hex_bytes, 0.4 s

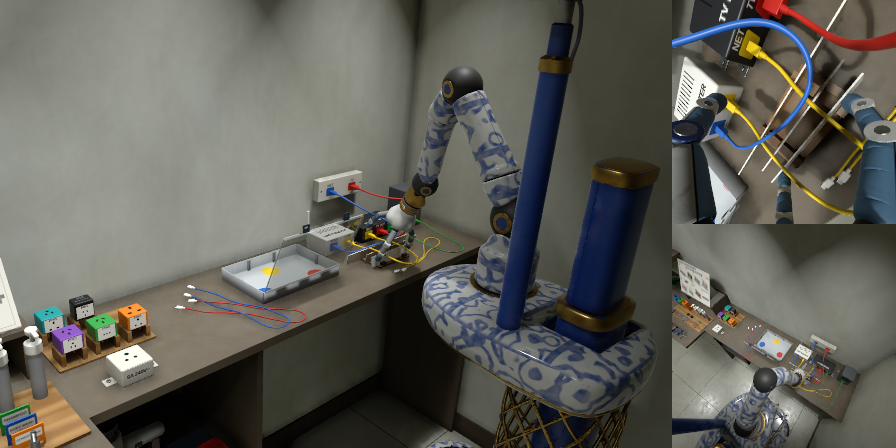R 189 700 1679, -34 87 34, 62 48 -62, 138, tips 0 -77 147, 66 39 146, -66 39 146. Base. Camera 1556, 2 36 93, 100 -5 0

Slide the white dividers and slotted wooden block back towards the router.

80472387D8008008000918008008008037EE80B800800800800800800
